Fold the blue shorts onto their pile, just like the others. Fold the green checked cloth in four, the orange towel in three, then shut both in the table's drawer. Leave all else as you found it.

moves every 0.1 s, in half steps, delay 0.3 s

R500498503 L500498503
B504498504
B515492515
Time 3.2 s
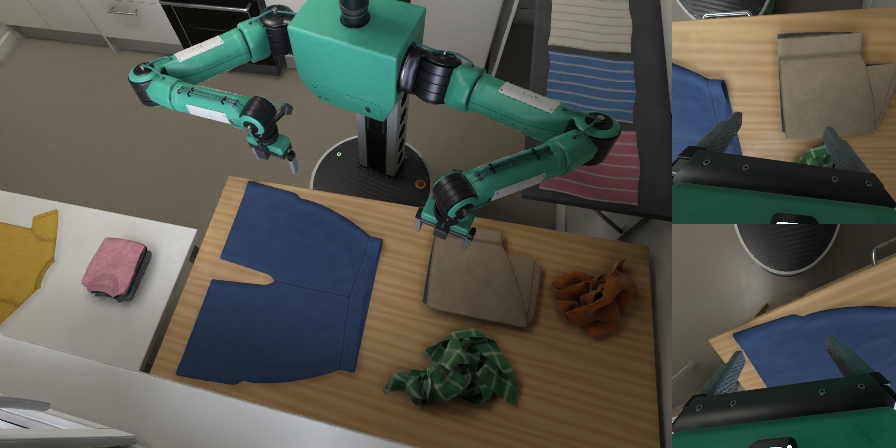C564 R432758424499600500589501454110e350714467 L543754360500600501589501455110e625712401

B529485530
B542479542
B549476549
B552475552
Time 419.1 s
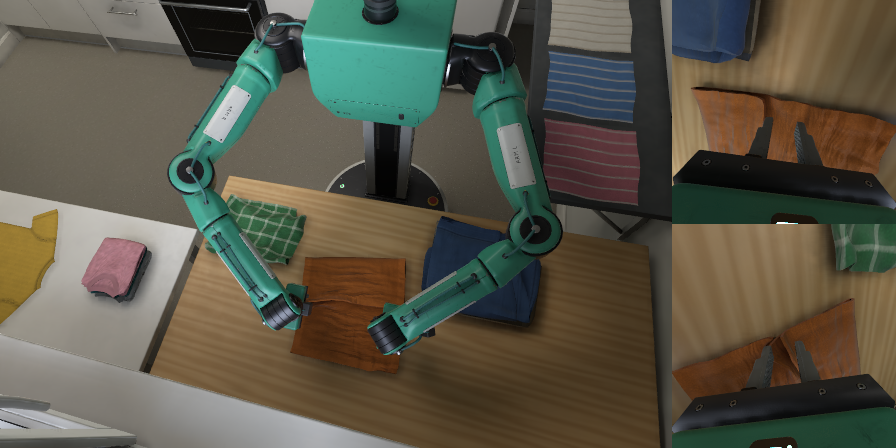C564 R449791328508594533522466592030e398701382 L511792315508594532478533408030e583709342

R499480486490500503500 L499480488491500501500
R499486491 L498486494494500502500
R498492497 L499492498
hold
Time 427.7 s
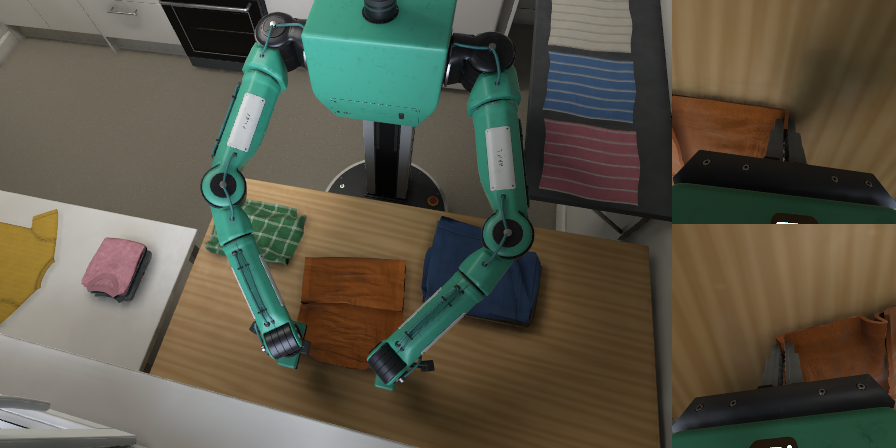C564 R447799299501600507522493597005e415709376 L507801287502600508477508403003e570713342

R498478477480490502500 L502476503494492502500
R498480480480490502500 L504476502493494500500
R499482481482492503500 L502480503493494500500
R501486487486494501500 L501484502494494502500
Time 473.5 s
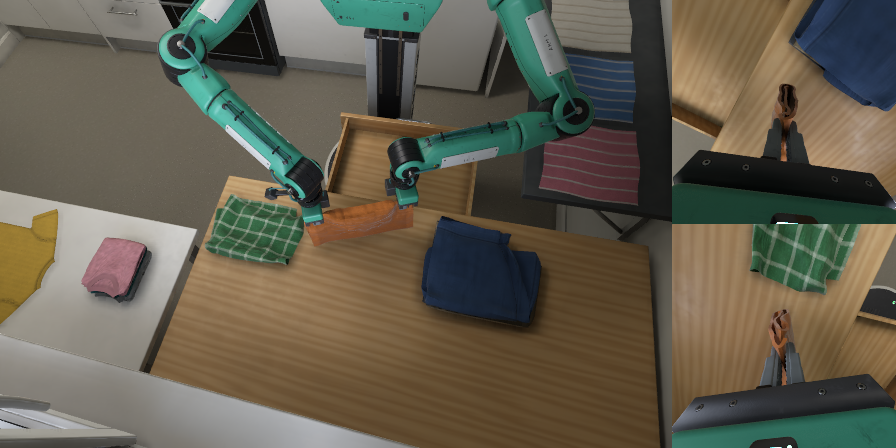C564 R462758377500600500482500598007e400665435 L521758388500600500519500402007e610703411

R514498529500478500500e502498499 L498498566501478502500
R515500528500478500500e502498499 L498500566500478500500
R514498527500478500500 L498500566500478500500
R516498526500478500500 L495500565500478500500
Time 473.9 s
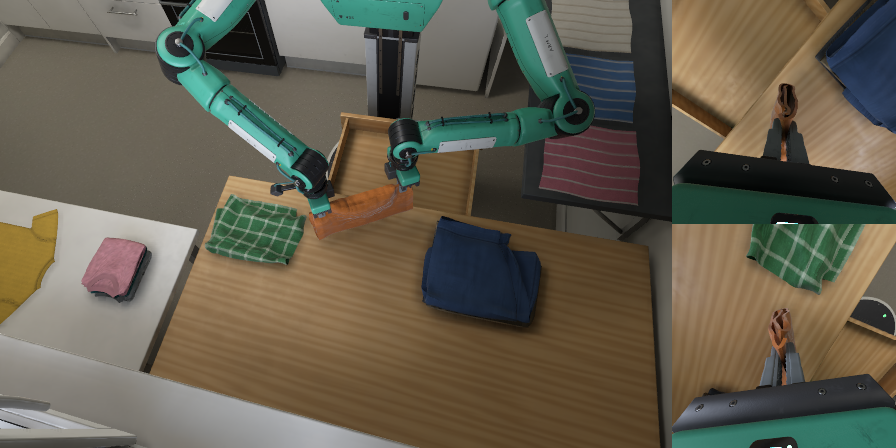C564 R465758383500600500467500595007e399663435 L521758401500600500532500405007e612706414

R516498526500476500500 L493500566500476500500e491520509
R517500527500476500500 L491500566500476500500
R516500526500476500500 L491500566500476500500
R518498524502476499500 L491500566502474499500
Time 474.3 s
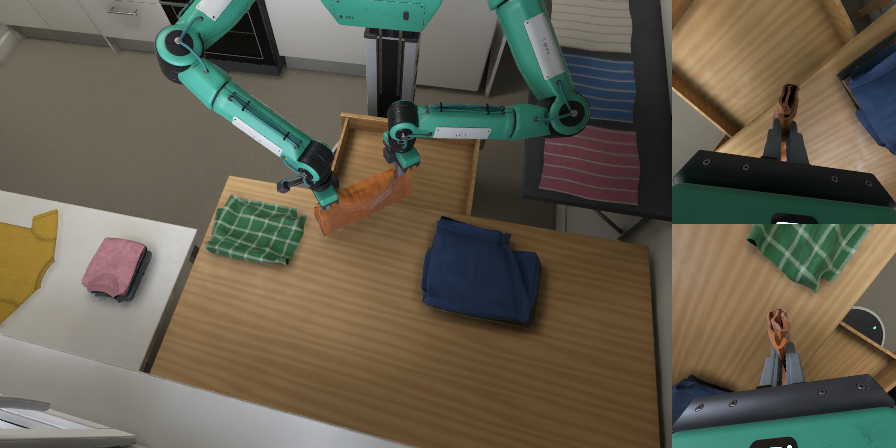C564 R468758388500600500453500588007e399663435 L520758415500600500546500411007e612711418

R516498523500476500500 L488500565500474500500
R516500523500474500500 L487502564500474500500
R515500521500476500500 L488502558501476502500
R513500518500480500500e510496493 L489500550501480502500e482514506
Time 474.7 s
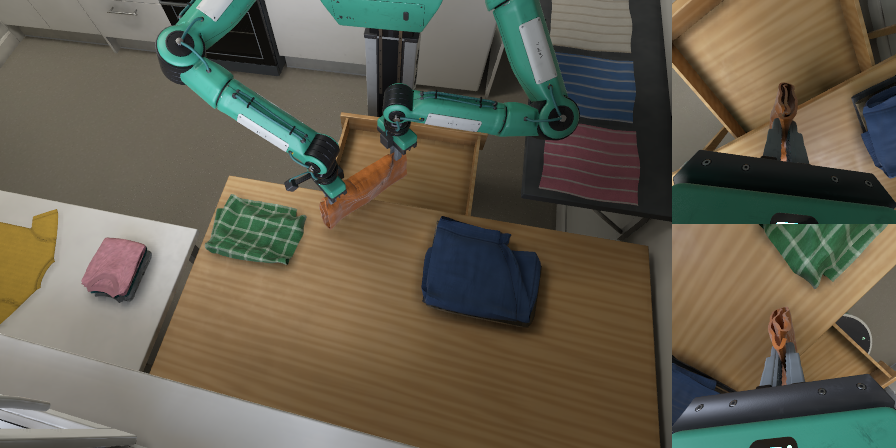C564 R472758393500600500439500579007e399663435 L518759428500600500561500421007e609716420

R512500513500484500500 L492500537500484500500e485498493
R509498509500488500500 L494500526500488500500e487494489
hold
L500500507
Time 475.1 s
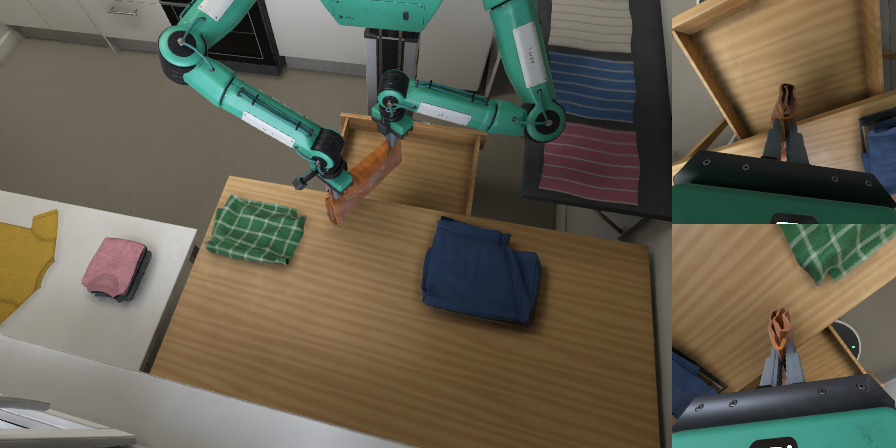C564 R475759396500600500427500569007e401663434 L516759439500600500573500431007e605722423

L500498503500498500500
hold
hold
L501498502
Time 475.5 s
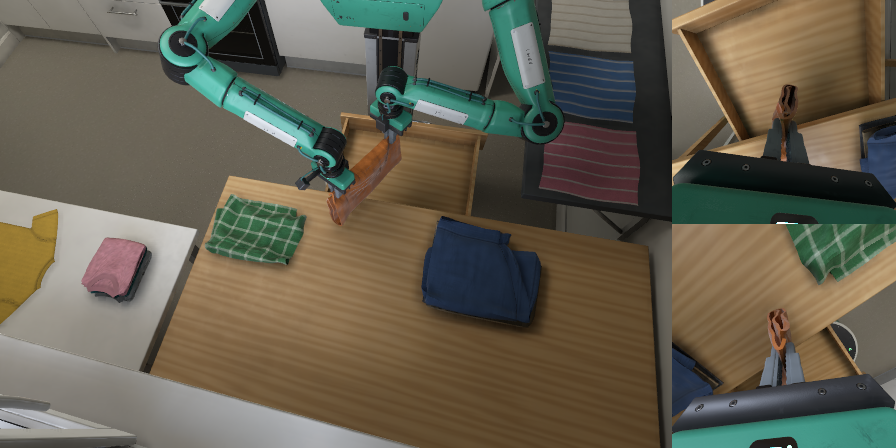C564 R476759397500600500425500566007e401662434 L515759442500600500575500434007e604721422

hold
hold
L501500502
hold
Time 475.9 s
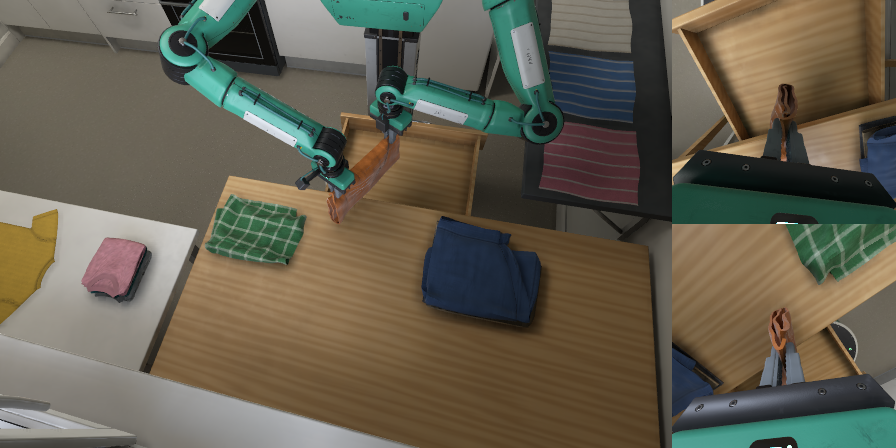C564 R476759397500600500425500566007e401662434 L515759442500600500575500434007e603722422

hold
hold
hold
B500501502
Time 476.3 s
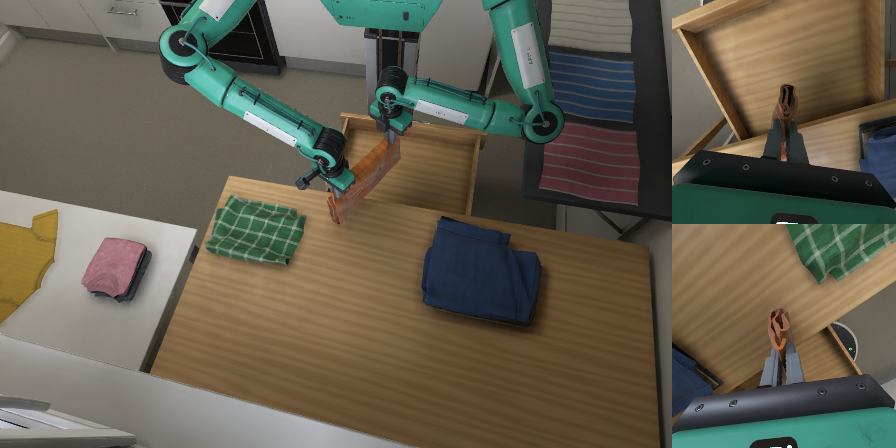C564 R476759397500600500425500566007e401662434 L515759441500600500575500434007e604721422

B497503510
B492507524
B487512540
B483516553
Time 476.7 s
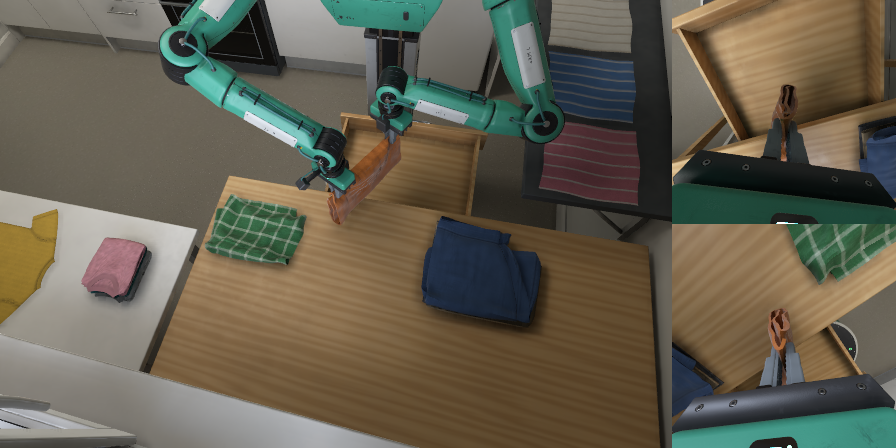C564 R476759397500600500425500566007e401662434 L516759441500600500575500434007e604721422

B479519563
B477521570
B476522574
B476521574
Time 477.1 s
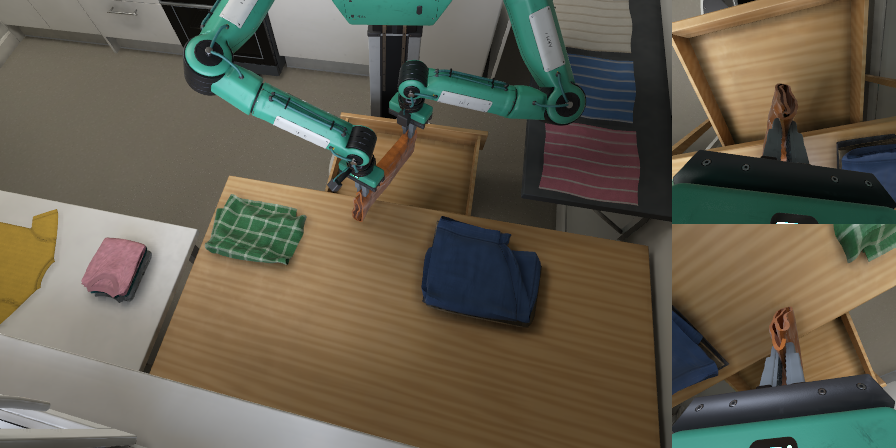C564 R498759397500600500417500556007e417662426 L532759447500600500583500444007e619722436

B477520570
B480518563
B483516553
R496500501 B487512539
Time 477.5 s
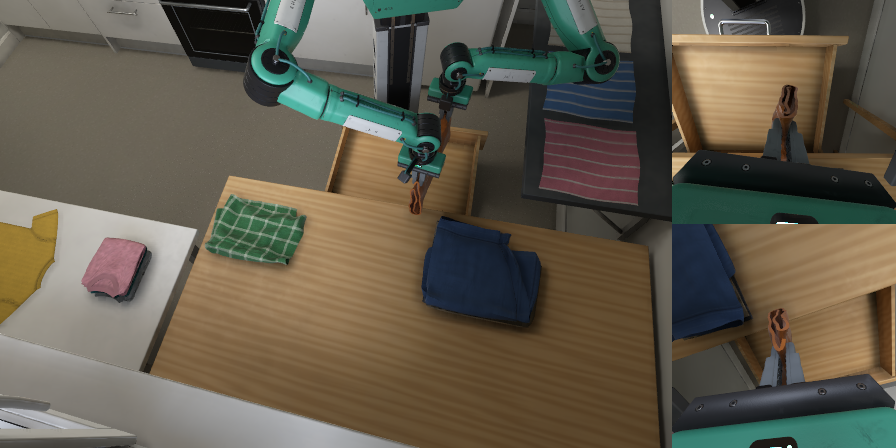C564 R537759405500600500407499537007e450662415 L559760460500600500593501463007e646722467

B492508524
hold
hold
hold
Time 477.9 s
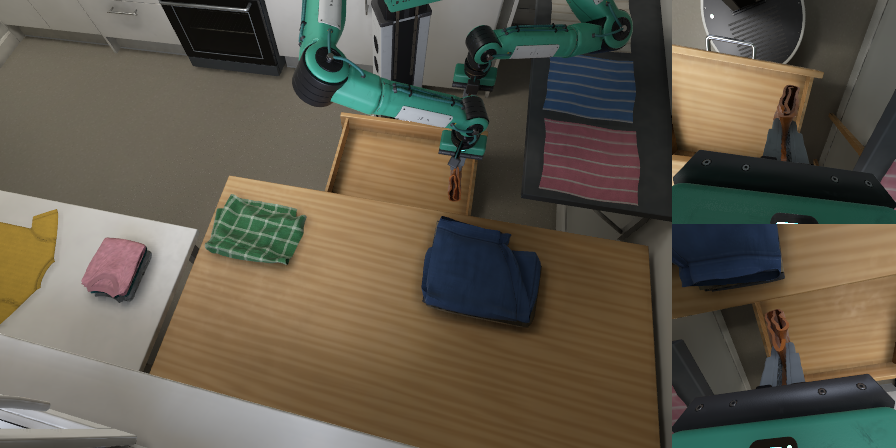C564 R560759414499600500403499524007e475662412 L575759472499600500597501476007e661721494

hold
hold
hold
hold
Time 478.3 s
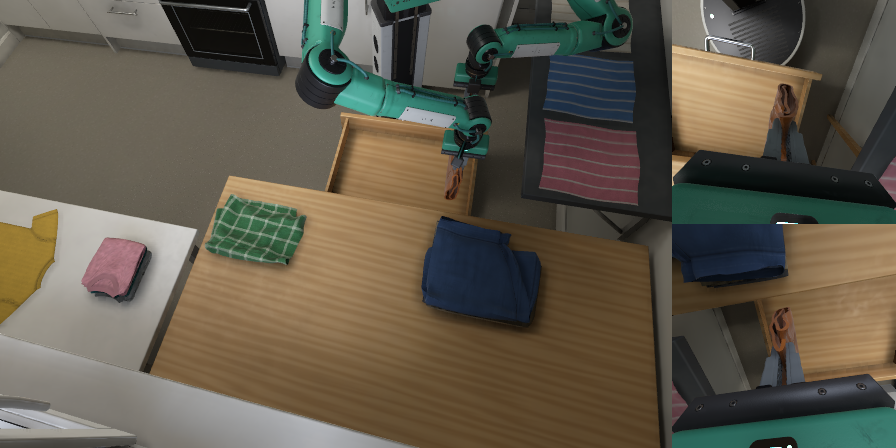C564 R561759414500600500403500523007e478662412 L575760472500600500597500477007e662722497

hold
hold
hold
hold
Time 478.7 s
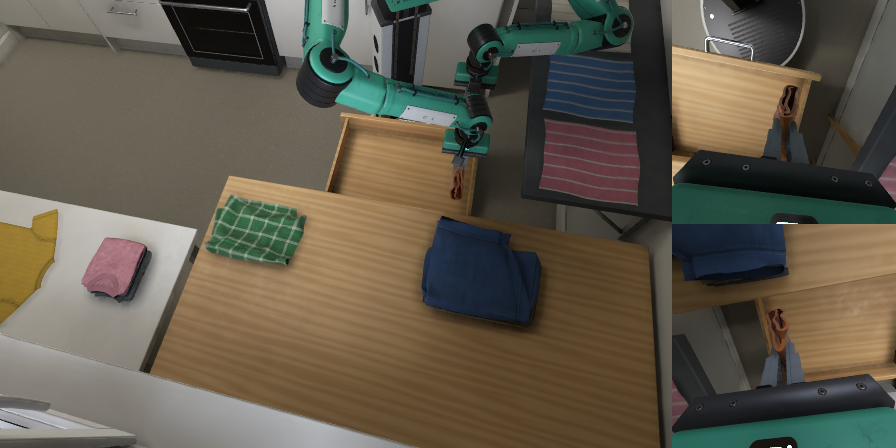C564 R561759415500600500403500523007e478662412 L575759472500600500597500477007e662721497

hold
hold
hold
hold
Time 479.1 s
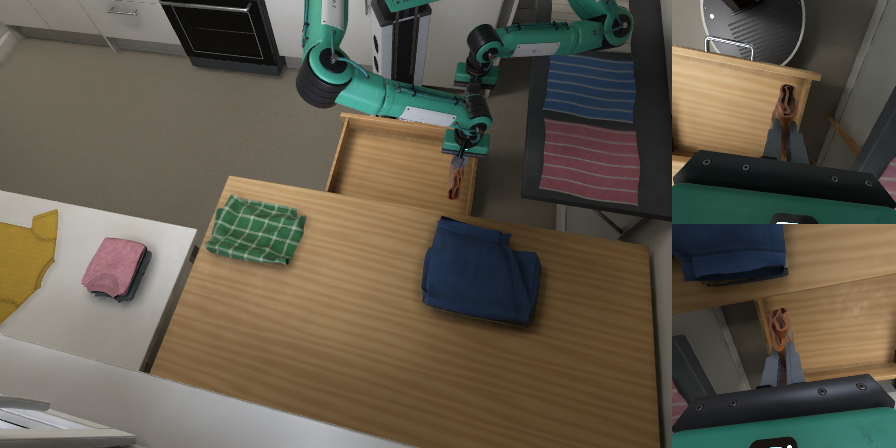C564 R561759414500600500403500523007e478662412 L575759472500600500597500477007e662721497

hold
hold
hold
hold
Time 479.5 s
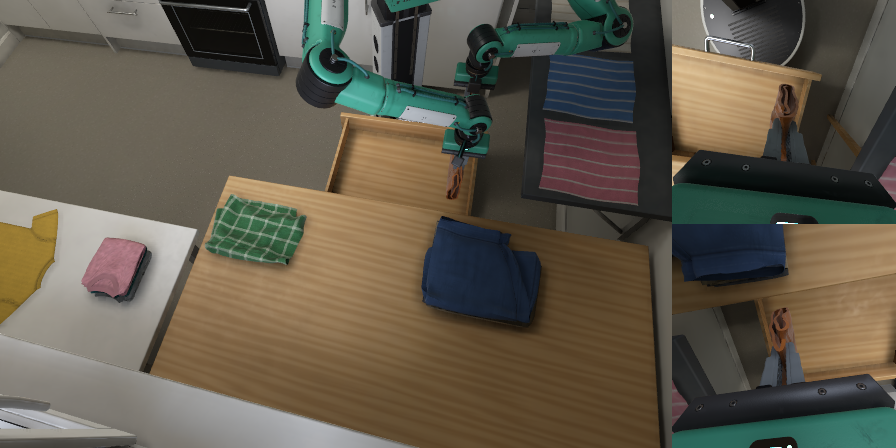C564 R561759414500600500403500523007e478662412 L575759472500600500597500477007e662721497

hold
hold
hold
hold
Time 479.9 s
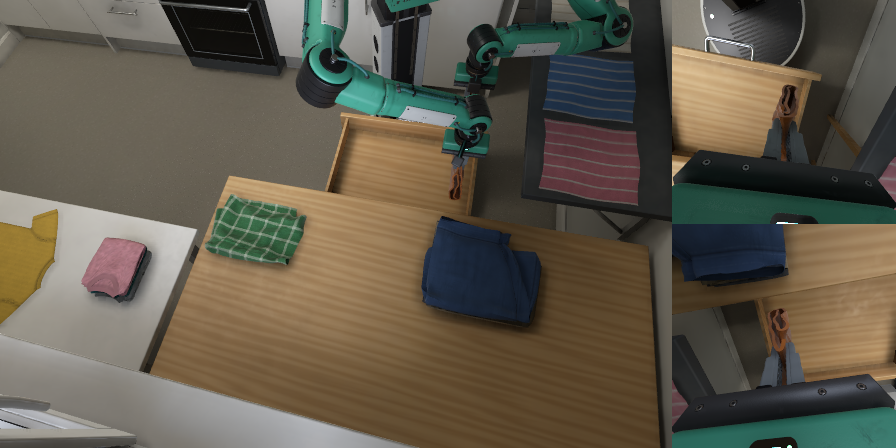C564 R561759414500600500403500523007e478662412 L575759472500600500597500477007e662721497

Le504490492
Le513468473
Le518446457
Le519438452
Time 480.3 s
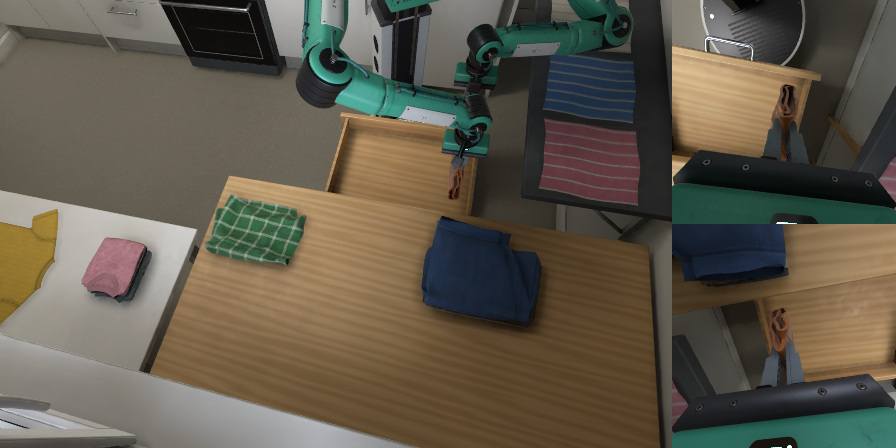C564 R561759414500600500403500523007e478662412 L575759472500600500597500477007e662721497

Le515434452
Le512434452
Le508432453
Le505432455
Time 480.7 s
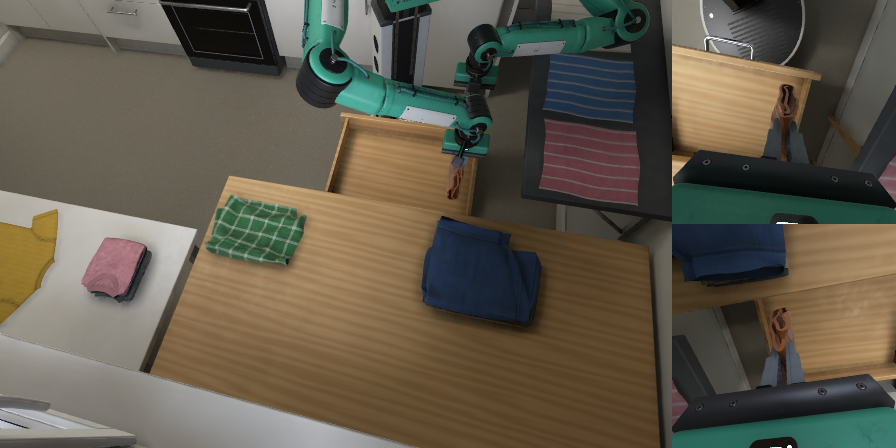C564 R561759414500600500403500523007e478662412 L575760472500600500597500477007e665712489

Le500430456
L501498502e496428456
Le494432460
hold
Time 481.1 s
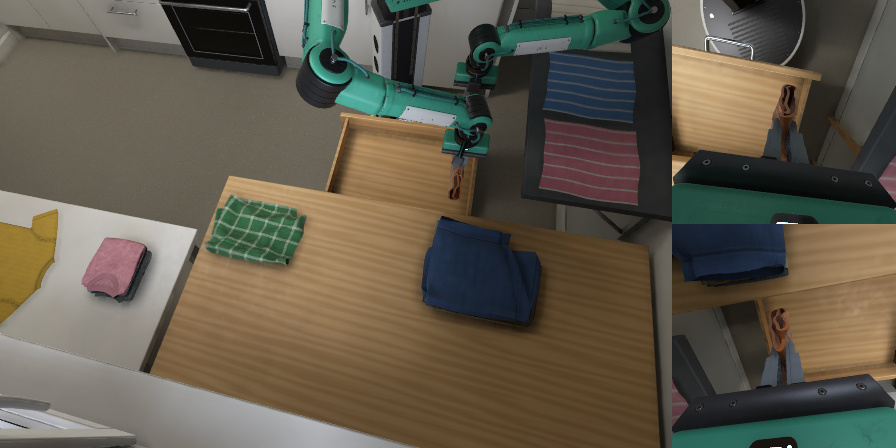C564 R561759414500600500403500523007e478662412 L575759472500600500597500477007e667699479

hold
hold
hold
hold
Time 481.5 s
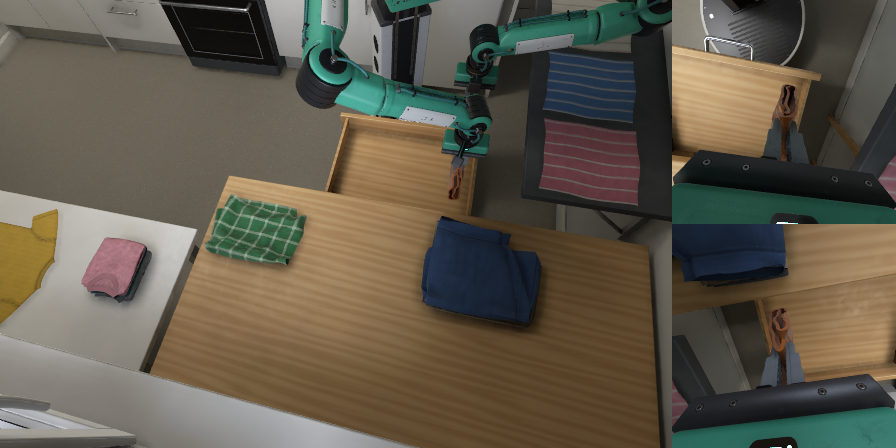C564 R561759414500600500403500523007e478662412 L575759472500600501597501477007e666686472

hold
R503506500 L504508499
R509516499496498501500 L509518496
R514528495494498502500 L514530495
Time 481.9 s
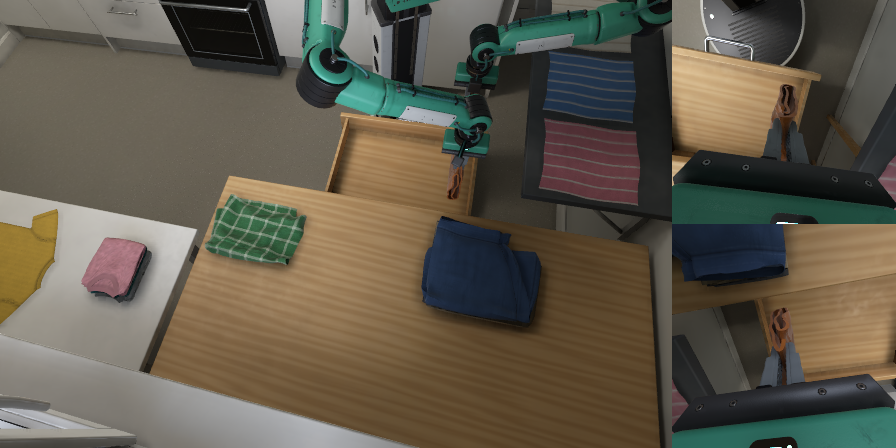C564 R561759414500600500403500523007e478662412 L575759472499600501597501477007e666686472

R518536494493500500500 L516538496499498498500
R518544494493500500500 L518546494e509512513
R516548496491498501500 L518548494e508512514
R515550497490498503500 L518550494e508514514
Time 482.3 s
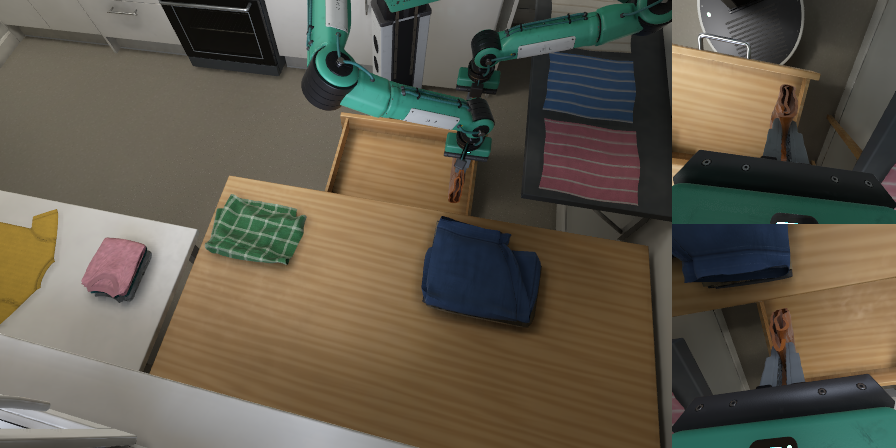C564 R563763413499600498403500523007e481664412 L577764471500600501597501477007e667688474

R516550498490498503500 L515552497
R516552498491500501500 L513552498498500501500
R513550498491500501500 L513550498
R509546499491498501500e531528509 L510546497
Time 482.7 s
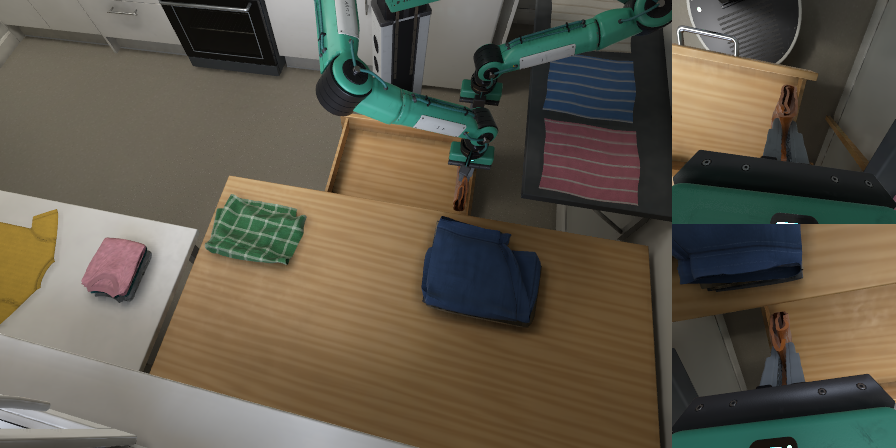C564 R567774412498600491403500523007e488670413 L581775470500600500597500477007e669691476

R507540500491498501500e529522509 L509540499
R504530499e520520508 L506530501
R503520500496500501500 L501520502
R498508501 L500510500
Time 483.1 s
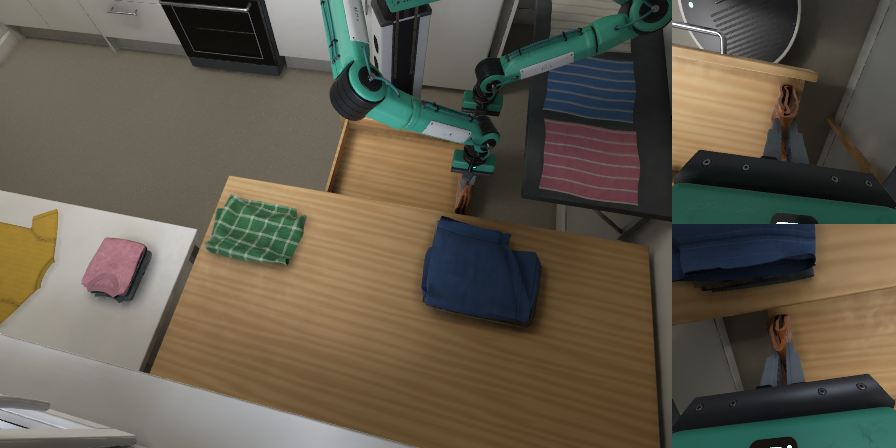C564 R570784411496599486403500523007e494677415 L584785469500600500597500477007e669695480

hold
R498498501
hold
hold
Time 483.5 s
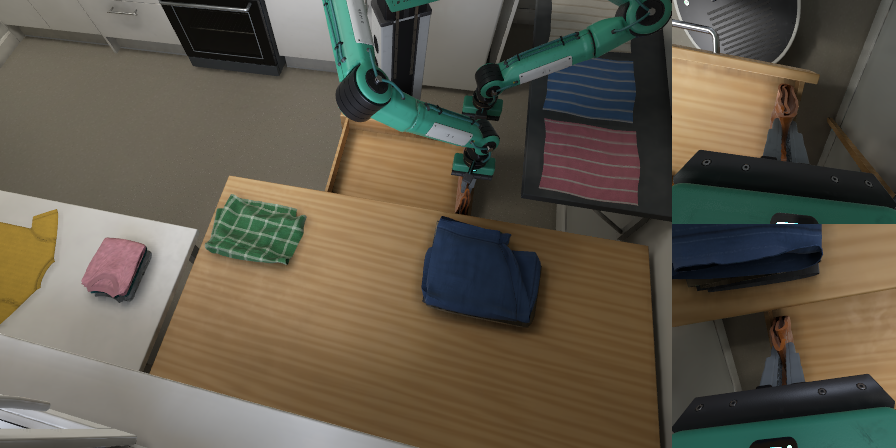C564 R571788411496598483403500523007e497680416 L585790469500600499597500477007e669697481

hold
L497498502
hold
hold
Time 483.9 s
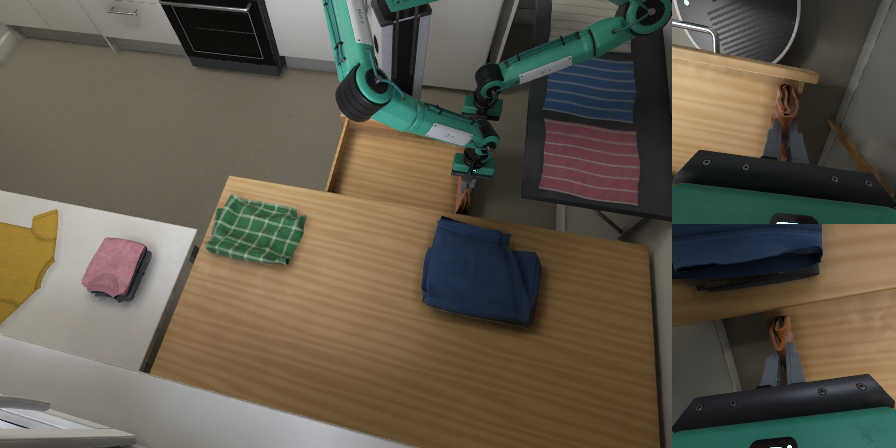C564 R571788411496598483403500523007e497680416 L585790469500600499597500477007e669697481

L498498501
hold
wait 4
R492502503499498498500 L492502503500498497500
R484508504499498496500 L484506504499498496500
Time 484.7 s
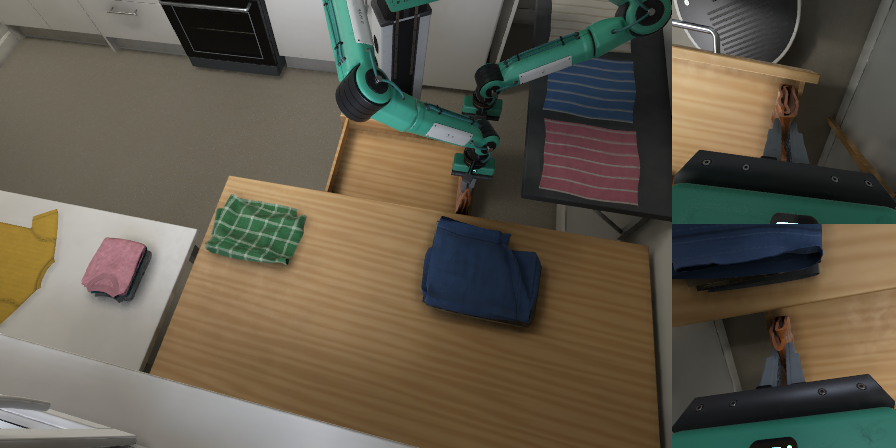C564 R571788411496598483403500523007e497680416 L584789469500600499597500477007e669697481

R475514506498498494500 L476512508498498494500
R471518508497498492500 L471516508499498491500
R470520509497498490500 L468520511497500490500
R467522509497496490500 L467522509497500490500
R464524508497496490500 L467524509497498490500e449526477
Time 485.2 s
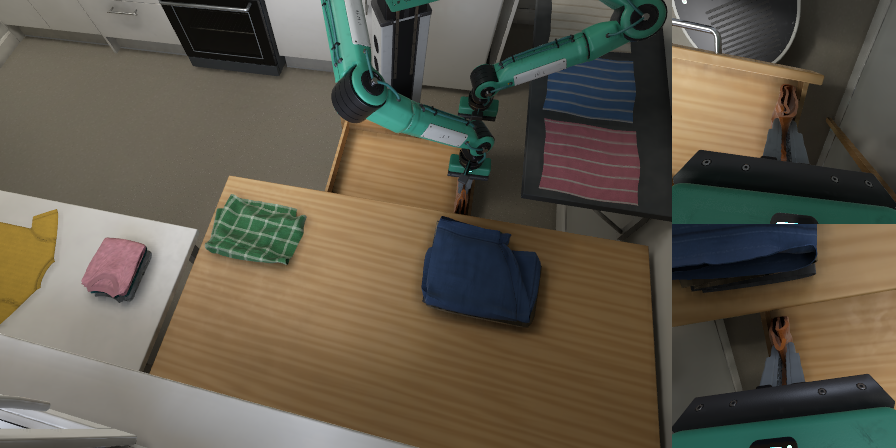C564 R568790412498598483403502523007e494681416 L582791469502600499597498477007e665700479

R467526512497498490500 L467526509497498490500
R467526509497498490500 L467526509497500490500
R470526509497498490500 L470526509497500490500
R470526509497498490500e457528512 L470526509497500490500
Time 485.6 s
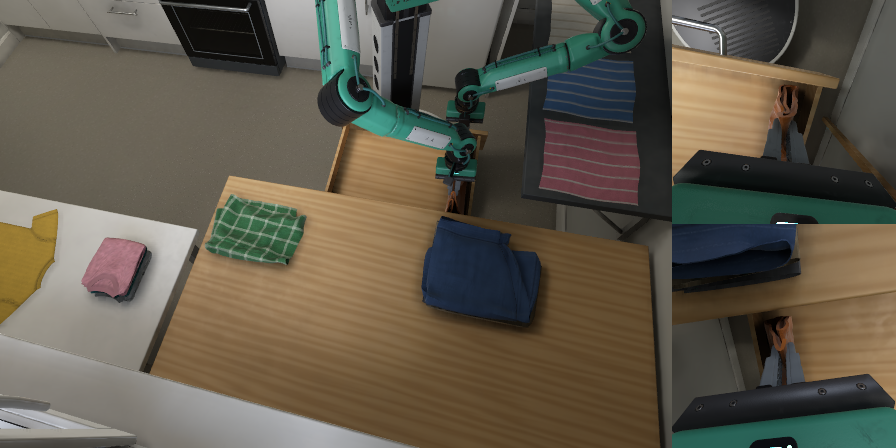C564 R561795413505598481403509521007e486684416 L575796471509600498597491477007e656706475

R470526509497498490500e446538517 L470528509496500488500
R470526509496498488500e447538519 L469528508496500488500
R470528509496498488500 L470528509496500488500
R471526508496498488500 L470526509496500488500
